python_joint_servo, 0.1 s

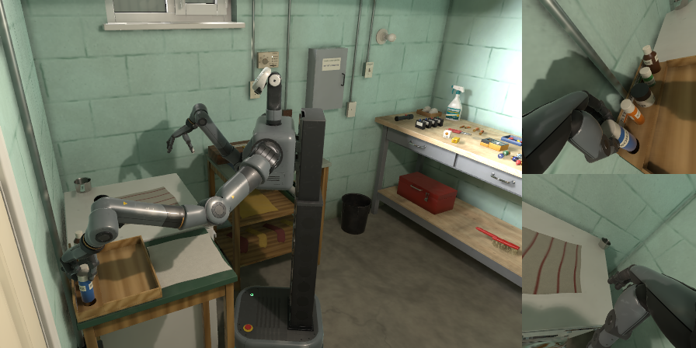R joints 22 22 -2 131 19 -112 21, 518 -251 191, 0 0 -100, 100 0 0, 96, tips 17 -13 122, 29 106 123, 6 107 125, -18 107 121. L joints 36 57 18 53 56 -81 -37, 584 658 137, 1 0 -100, -99 14 -1, 26, tips 16 -26 123, 26 -70 124, 6 -68 124, -14 -43 57. Torso joints 649. Base. Camera 19 1542 886, 5 -91 -41, -100 -6 1
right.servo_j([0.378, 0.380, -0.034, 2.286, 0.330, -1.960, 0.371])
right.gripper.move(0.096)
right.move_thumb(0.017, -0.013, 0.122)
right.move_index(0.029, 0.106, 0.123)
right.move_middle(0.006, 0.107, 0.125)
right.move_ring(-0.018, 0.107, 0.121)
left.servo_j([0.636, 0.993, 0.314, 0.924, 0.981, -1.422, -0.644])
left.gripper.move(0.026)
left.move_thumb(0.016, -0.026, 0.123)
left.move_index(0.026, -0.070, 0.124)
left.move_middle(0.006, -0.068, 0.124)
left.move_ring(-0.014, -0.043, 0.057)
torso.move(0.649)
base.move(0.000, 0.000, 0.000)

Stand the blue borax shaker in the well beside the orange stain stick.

left.servo_j([0.620, 0.986, 0.320, 0.931, 0.982, -1.414, -0.647])
left.gripper.move(0.011)
left.move_thumb(0.020, -0.054, 0.113)
left.move_index(0.025, -0.054, 0.120)
left.move_middle(0.006, -0.055, 0.119)
